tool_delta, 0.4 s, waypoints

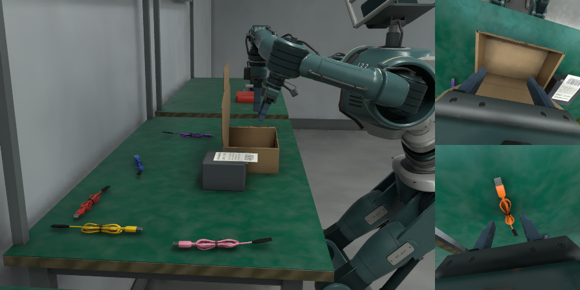R 170 382 1778, -35 94 1, -2 1 -100, 54. L 124 270 1428, -3 100 0, -9 0 -100, 89. Base. Camera 441, 0 27 96, 100 0 0

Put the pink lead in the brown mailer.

R502502539499500501463 L493612515500494498465 B500500500
